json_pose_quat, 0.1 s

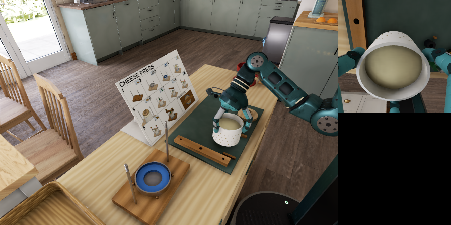R 366 -145 121, -1 0 -100, -84 -54 0, 99, tips 0 -60 153, 49 28 153, -50 29 153. Base. Camera 542 436 626, 7 -79 -61, -100 -7 -3
{"arm": {"position": [0.366, -0.145, 0.121], "rotation": [0.000, 0.878, -0.479, -0.003], "gripper": 0.099, "thumb": [0.000, -0.060, 0.153], "index": [0.049, 0.028, 0.153], "middle": [-0.050, 0.029, 0.153]}, "base": [0.000, 0.000, 0.000]}

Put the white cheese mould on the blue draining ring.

{"arm": {"position": [0.378, -0.132, 0.132], "rotation": [0.000, 0.878, -0.479, -0.002], "gripper": 0.084, "thumb": [0.000, -0.043, 0.152], "index": [0.021, 0.013, 0.148], "middle": [-0.022, 0.013, 0.148]}}
